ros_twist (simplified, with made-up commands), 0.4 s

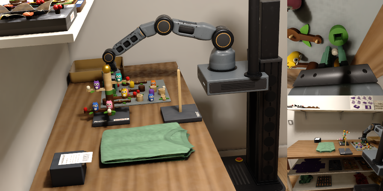R 664 -52 840, 0 0 -100, 95 31 0, 19. Base. Camera 525 2159 1594, -1 -94 -34, -100 4 -8

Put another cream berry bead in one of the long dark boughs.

twist: {linear: {x: -0.003, y: 0.002, z: 0.014}, angular: {x: 0.00, y: 0.00, z: 0.00}}
gripper: {position: 0.008}
cmd_vel: {linear: {x: 0.000, y: 0.000}, angular: {z: 0.000}}
